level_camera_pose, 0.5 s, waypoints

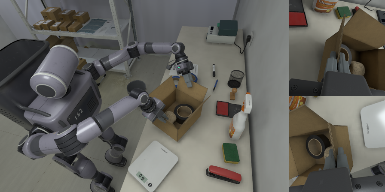R 18 702 495, 46 88 8, -64 39 -66, 7. L 176 693 704, 26 70 -66, -64 -39 -67, 7. Camera 915, -8 73 68, 99 11 0
R504676374546588508436539434007 L544673426526570434436461433007

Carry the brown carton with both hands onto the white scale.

R483675329546588511441540430007 L519673384530570436441461429007
